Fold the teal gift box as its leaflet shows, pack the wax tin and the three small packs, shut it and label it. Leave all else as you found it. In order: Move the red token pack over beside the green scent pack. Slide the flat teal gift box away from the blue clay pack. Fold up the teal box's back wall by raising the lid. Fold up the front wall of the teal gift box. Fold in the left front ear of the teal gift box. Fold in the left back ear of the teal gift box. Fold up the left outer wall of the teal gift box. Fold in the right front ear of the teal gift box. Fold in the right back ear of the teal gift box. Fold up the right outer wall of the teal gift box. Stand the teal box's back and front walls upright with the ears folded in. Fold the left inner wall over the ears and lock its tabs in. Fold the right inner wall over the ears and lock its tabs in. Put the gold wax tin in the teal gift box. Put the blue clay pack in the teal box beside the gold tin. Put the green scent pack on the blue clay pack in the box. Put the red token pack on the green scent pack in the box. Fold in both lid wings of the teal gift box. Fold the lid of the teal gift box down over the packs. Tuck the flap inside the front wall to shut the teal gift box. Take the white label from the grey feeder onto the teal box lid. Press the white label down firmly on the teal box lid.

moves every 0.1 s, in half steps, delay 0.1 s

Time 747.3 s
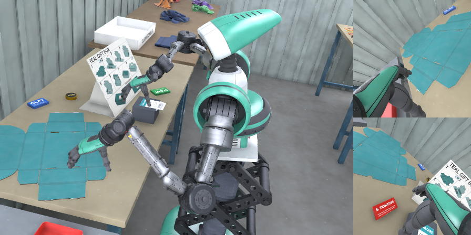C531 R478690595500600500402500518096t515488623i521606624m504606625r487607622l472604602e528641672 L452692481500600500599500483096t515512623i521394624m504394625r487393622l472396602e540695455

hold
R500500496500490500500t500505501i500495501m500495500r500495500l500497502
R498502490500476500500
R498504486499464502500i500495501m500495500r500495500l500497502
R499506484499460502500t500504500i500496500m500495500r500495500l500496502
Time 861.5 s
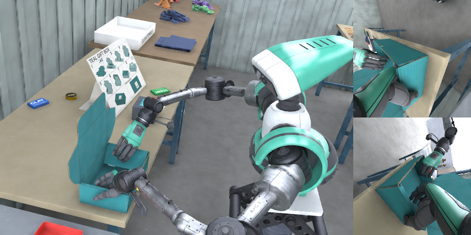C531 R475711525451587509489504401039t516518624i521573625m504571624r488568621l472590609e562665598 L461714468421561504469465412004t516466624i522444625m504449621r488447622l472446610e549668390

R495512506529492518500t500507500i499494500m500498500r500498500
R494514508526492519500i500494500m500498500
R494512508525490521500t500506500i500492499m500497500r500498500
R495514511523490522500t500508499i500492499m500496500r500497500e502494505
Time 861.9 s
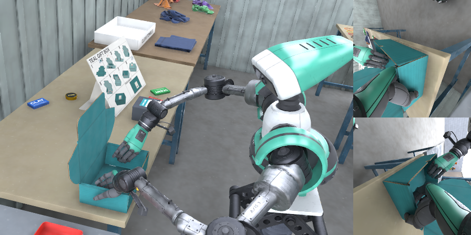C531 R474713527438575523493524403030t516524624i521569625m504568625r488566621l472590609e561664598 L461714468421561504469465412004t516466624i522444625m504449621r488447622l472446610e549668390

R495512511519490520500t500509498i500491498m500495499r500497500
R495510511516492517500t500509498i500492498m500496499r500497500
R496510509511494510500t500509498i500490498m500496499r500497500
R497510507505498504500t500510498i500489498
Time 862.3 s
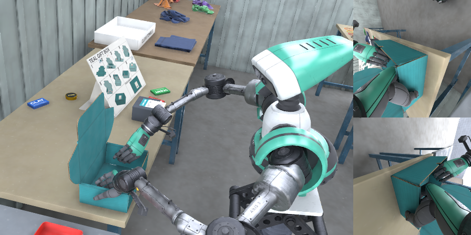C531 R473714528428564527495534406023t517528623i521568625m504563624r488562621l472590609e562663599 L461714468421561504469465412004t516465624i522444625m504449621r488447622l472446610e549668390

R497512507502500501500i500488498m500498500
Rt499512497i500488497
Rt500513496i500487497m500499500
Rt500514496m500499500l500499500
Rt500515495i500487496
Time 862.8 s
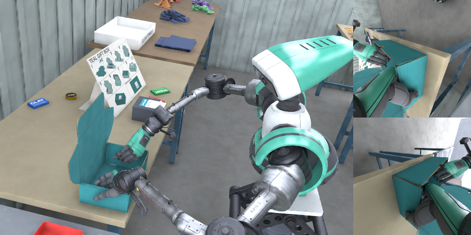C531 R473714528427563526495534406021t516528623i521567625m504561624r488561621l472590609e562663599 L461714468421561504469465412004t516465624i522444625m504449621r488447622l472446610e549668390

Rt500516495i500486496m500499499
Rt500517495i500485496m500498499l500498500
Rt500518495
hold
R495510506t500520493i500483495m500499500l500498500
R495508506
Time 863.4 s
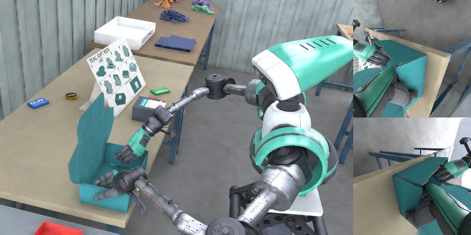C531 R473714528427563526495533406019t516529623i520567625m504559623r488561621l473587609e562663599 L461714468421561504469465412004t516465624i522444625m504449621r488447622l472446610e549668390

Rt500522492i500481494m500498499
Rt500522492m500497499l500498500
R496506505t501525490i500478493m500494498r500498500
Rt501526490i500477493r500497500
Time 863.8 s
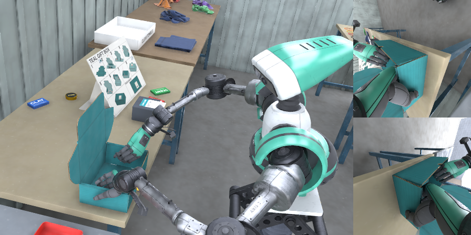C531 R473714528427563526495534406018t517529623i520567625m504558623r488561621l473584609e562663599 L461714468421561504469465412004t516465624i522444625m504449621r488447622l472446610e549668390

Rt501527489l500498500
Li498516493m500504498
hold
Rt500528489l500498500
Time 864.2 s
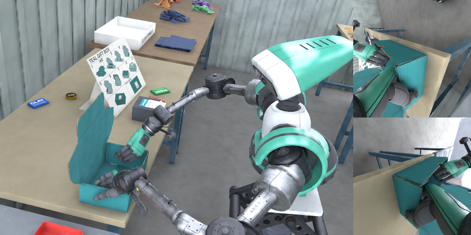C531 R473713528427563526495534406016t517530623i522565625m504556622r488558621l473582609e562663599 L461714468421561504469465412004t516465624i521444625m504449621r488447622l472446610e549668390

hold
Rt500529488i498479492m501495499r500497500l500498500
hold
R496504498
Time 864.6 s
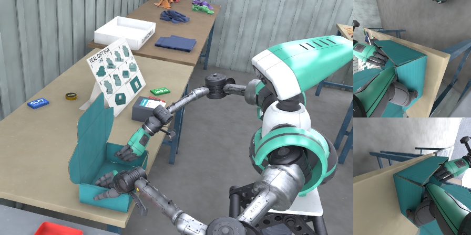C531 R473714529427563527495534406009t515533623i522560624m504554622r488558621l473580609e562663599 L461714468421562504469465412004t515465624i519444624m504449621r488447622l472446610e549668390

Rt503525489i500485494m500495498r500498500l500498500
hold
R498502495t503526489i499484494
Rm500495498r500499500l500498500
R497502496
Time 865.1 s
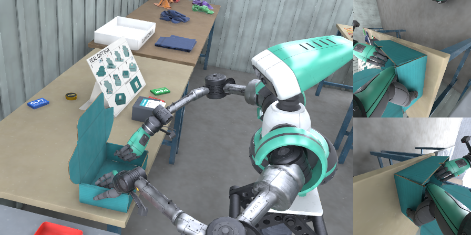C531 R473714529427563527495535406004t515535622i520557624m505552622r488554621l473578609e562663599 L461714468421562504469465412004t515465624i519444624m504449621r488447622l472446610e549668389

Rt503527489i500483494m500494498r500498500l500498500
hold
Rt504528488i501483493m500493497l500498500
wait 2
R498506495t503526489i500485494l500498500 Lt505470486
R497510496t502522491i500487495m501496498
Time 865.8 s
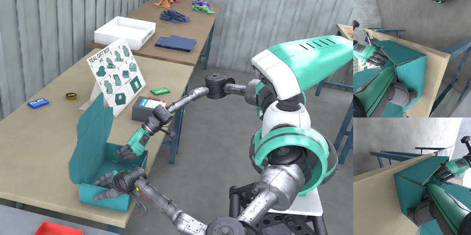C531 R473714529427563527495535406004t515535623i521556625m503551623r488552621l472574609e562663599 L461714468421562504469465412004t515465624i519444624m504449621r488447622l472446610e549668389

R499514497t502520493i500489496m501497499
R499518497t502518494i499490496l500499500
R499522497t502517494m500498499l500499500
R498524499t502517495i499492497
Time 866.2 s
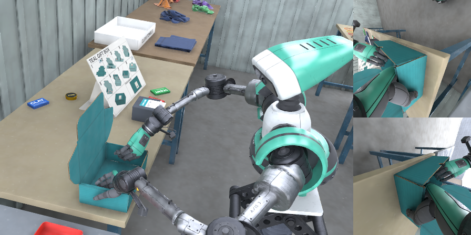C531 R473714529426562527495534406005t515533624i521556625m504551623r488552621l472573609e562663599 L461714468421562504469465412004t515465624i519444624m504449621r488447622l472446610e549668390

R498522499t502516495l500499500
Ri500494498
Rm501500500l500499500
Ri500495498
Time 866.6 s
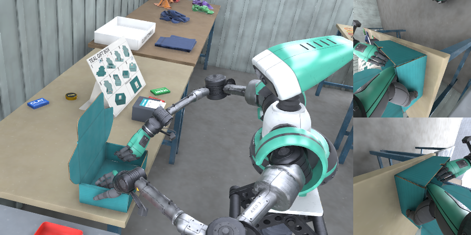C531 R473715529426562527494534406005t515532624i521555624m504550622r488552621l472572609e562664599 L461714468421561504469465412004t515465624i519444624m504449621r488447622l472446610e549668390

Rl500499500
R498514499 L498512499
R498504499 L498502499
R493494497 L493494497
R483490490t503515495i500495499l500499500 L480490490499502497500
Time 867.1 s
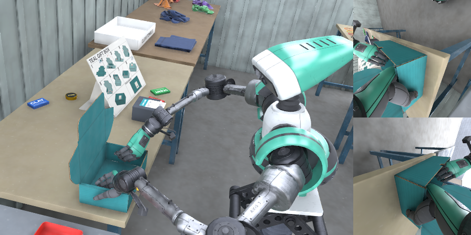C531 R473714529427562527495535406005t515533624i521555624m505551623r488552621l472571609e562663599 L461714468422562503468465412004t515465624i519444625m504449621r488447622l472446610e549668390

R470490479501502498500 L466490484t504469486i501519492m501507497r500502500l500502500
R462494473t501512496m499498499 L453494478500502500500
R462502473500502500500t500509497i500495498l500499500 L453502478500502500500e482498518
R473512483t500511497i500494498 L469514485500502500500
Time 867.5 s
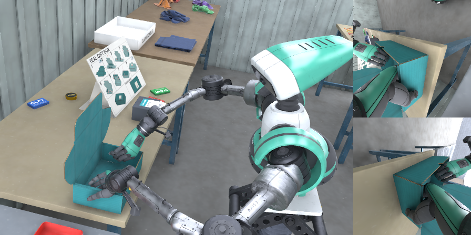C531 R467713526428563528494535407005t517534624i521557625m505552623r488552621l472570609e558663594 L455713465422563504467465412004t516465624i519443625m504449622r488449622l472447610e547668391

R488518492t499509497i500495498 L486518493
R499514497m501499500l500499500
R500512500500502500500t500513496
Rt502515495
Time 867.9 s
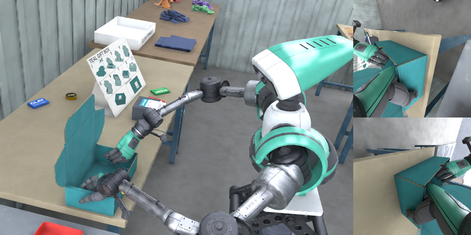C531 R464715523427563528493535406006t516532624i521555624m504551623r488552621l472569609e556664591 L451714463422562505466465413004t515465624i519444625m504449622r488449622l472448610e545668393

R500510500t502516495i500496499l500499500
Rm500499499 Lt503468486i501518493
R498502499500500500500 L497502501500500500500
hold
hold
